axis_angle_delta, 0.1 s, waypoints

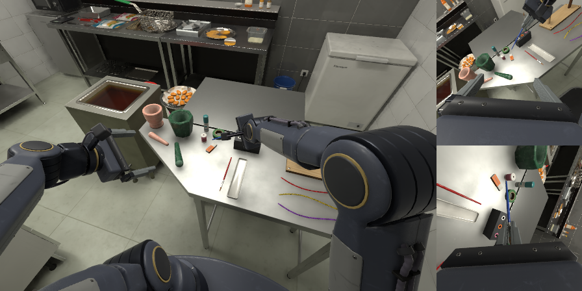R 577 107 1037, 61 36 -71, 54 46 70, 5. L 315 337 1138, 77 -24 -59, -54 -73 -40, 110. Camera 47 25 1543, 64 20 -74, 30 -95 0

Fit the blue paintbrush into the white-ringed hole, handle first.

right position: 3.7 -0.6 2.5; rotation: -0.62 -0.39 0.68 21.3; gripper: 0.0
left position: 0.1 0.0 0.0; rotation: 0.79 -0.62 0.05 0.1
